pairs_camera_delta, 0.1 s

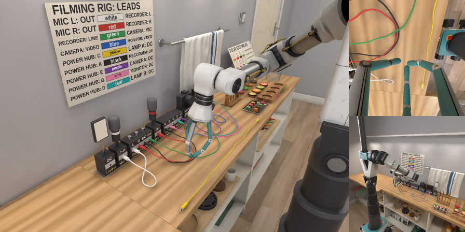R 64 140 850, -15 91 39, 44 42 -80, 13, tips 0 -24 199, 6 3 199, -6 3 199. Base. Camera 600, 0 -89 -46

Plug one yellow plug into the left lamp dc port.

position x=-8 y=+36 z=-64 rotation rx=+1.9 ry=-9.1 rz=-8.7 grip=-1 thumb thumb_x=+0 thumb_y=+0 thumb_z=+0 index index_x=+0 index_y=+0 index_z=+0 middle middle_x=+1 middle_y=+0 middle_z=+0 | base forward=+0 left=+0 turn_left=+0.0
